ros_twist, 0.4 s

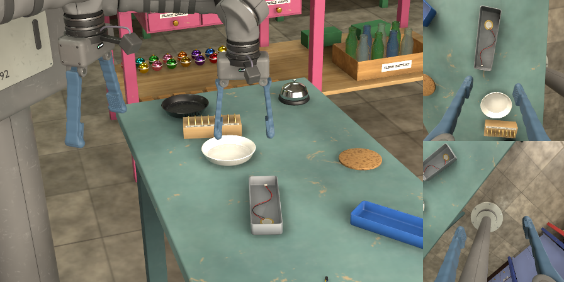R 400 -115 258, 0 0 -100, 15 -99 0, 124. L 508 196 132, 0 0 -100, -86 -51 0, 90. Camera 1148 -917 770, -48 75 -46, 85 53 -4

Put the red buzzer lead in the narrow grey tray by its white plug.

finished: true
